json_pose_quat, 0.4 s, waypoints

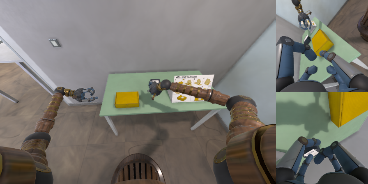R 757 -177 146, 54 25 -80, 75 28 59, 29, tips 0 -20 177, -16 0 127, 0 29 164, -61 0 167. L 672 358 177, 0 -93 -36, -100 4 -9, 15, tips 0 0 178, 34 0 132, 0 -34 132, -34 0 132. Base. Camera 115 -4 865, 66 -4 -75, -6 -100 0
{"right": {"position": [0.757, -0.177, 0.146], "rotation": [0.162, 0.536, 0.784, 0.268], "gripper": 0.029, "thumb": [0.000, -0.020, 0.177], "index": [-0.016, 0.000, 0.127], "middle": [0.000, 0.029, 0.164], "ring": [-0.061, 0.000, 0.167]}, "left": {"position": [0.672, 0.358, 0.177], "rotation": [0.382, 0.553, -0.611, 0.418], "gripper": 0.015, "thumb": [0.000, 0.000, 0.178], "index": [0.034, 0.000, 0.132], "middle": [0.000, -0.034, 0.132], "ring": [-0.034, 0.000, 0.132]}, "base": [0.000, 0.000, 0.000]}

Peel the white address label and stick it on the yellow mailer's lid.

{"right": {"position": [0.784, -0.224, 0.117], "rotation": [0.292, 0.562, 0.692, 0.347], "gripper": 0.034, "index": [-0.026, 0.000, 0.114], "middle": [0.001, 0.035, 0.172], "ring": [-0.071, 0.000, 0.173]}, "left": {"thumb": [0.000, 0.001, 0.179]}}
